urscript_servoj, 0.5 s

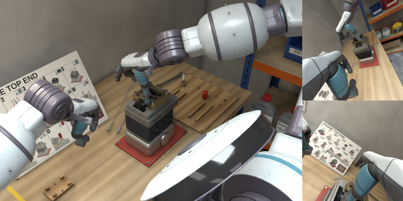R joints 22 127 24 127 82 -44 63, 670 -268 1070, 14 1 -99, 99 7 14, 83, tips 27 -12 152, 22 129 153, 8 54 93. L joints 133 39 -76 119 90 -69 23, 617 -42 1047, 1 0 -100, -49 87 0, 12, tips 24 -35 134, 26 -81 136, 9 -54 93. Torso joints 290. Base. Camera -30 322 1786, 55 -53 -65, -70 -71 -1
servoj([0.3795, 2.2239, 0.4145, 2.2221, 1.4321, -0.7720, 1.1080]) # right
rq_move(77) # right
set_thumb([0.027, -0.012, 0.152]) # right
set_index([0.022, 0.129, 0.153]) # right
set_middle([0.008, 0.054, 0.093]) # right
servoj([2.3236, 0.6812, -1.3199, 2.0752, 1.5782, -1.2105, 0.3949]) # left
rq_move(229) # left
set_thumb([0.024, -0.035, 0.134]) # left
set_index([0.026, -0.081, 0.136]) # left
set_middle([0.009, -0.054, 0.093]) # left
set_torso([0.290])
set_base([0.000, 0.000, 0.0000])

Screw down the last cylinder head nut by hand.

servoj([0.4268, 2.1717, 0.3803, 2.2117, 1.4609, -0.7846, 1.0201]) # right
rq_move(78) # right
set_thumb([0.017, -0.012, 0.151]) # right
set_index([0.022, 0.130, 0.153]) # right
servoj([2.3253, 0.6773, -1.3206, 2.0750, 1.5768, -1.2119, 0.3986]) # left
set_thumb([0.024, -0.034, 0.134]) # left
set_base([0.000, 0.000, 0.0001])
